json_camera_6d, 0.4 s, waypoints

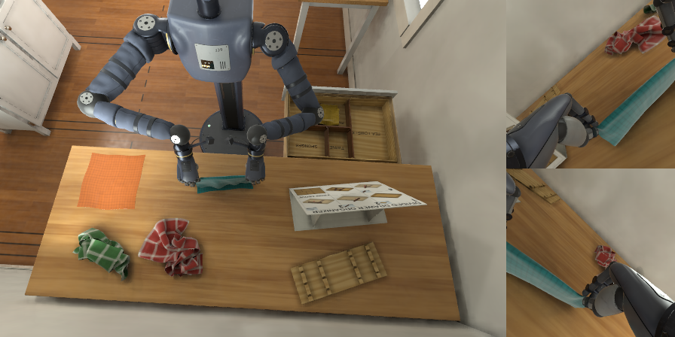R -232 44 959, -1 33 94, 11 94 -33, 0, tips 14 37 125, 22 50 126, 4 49 125, -13 47 121, -27 49 109. L -10 38 980, -1 30 95, 6 -95 30, 0, tips 15 -39 125, 21 -51 126, 4 -48 125, -13 -47 122, -28 -49 109. Base. Camera 1202, 1 -30 -95
{"right": {"position": [-0.232, 0.044, 0.959], "rotation": [0.994, -0.102, 0.047, 0.112, 0.938, -0.327], "gripper": 0.000, "thumb": [0.014, 0.037, 0.125], "index": [0.022, 0.050, 0.126], "middle": [0.004, 0.049, 0.125], "ring": [-0.013, 0.047, 0.121], "little": [-0.027, 0.049, 0.109]}, "left": {"position": [-0.010, 0.038, 0.980], "rotation": [-0.998, -0.065, 0.008, 0.064, -0.950, 0.305], "gripper": 0.000, "thumb": [0.015, -0.039, 0.125], "index": [0.021, -0.051, 0.126], "middle": [0.004, -0.048, 0.125], "ring": [-0.013, -0.047, 0.122], "little": [-0.028, -0.049, 0.109]}, "base": [0.000, 0.000, 0.000]}

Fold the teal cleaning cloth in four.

{"right": {"position": [-0.232, 0.044, 0.959], "rotation": [0.994, -0.103, 0.047, 0.112, 0.938, -0.327], "gripper": 0.000, "thumb": [0.017, 0.053, 0.119], "index": [0.020, 0.041, 0.121], "middle": [0.004, 0.045, 0.123], "ring": [-0.013, 0.048, 0.121], "little": [-0.027, 0.049, 0.109]}, "left": {"position": [-0.010, 0.038, 0.980], "rotation": [-0.998, -0.065, 0.008, 0.064, -0.950, 0.305], "gripper": 0.000, "thumb": [0.016, -0.053, 0.120], "index": [0.021, -0.042, 0.123], "middle": [0.004, -0.045, 0.124], "ring": [-0.013, -0.048, 0.122], "little": [-0.028, -0.049, 0.109]}, "base": [0.000, 0.000, 0.000]}
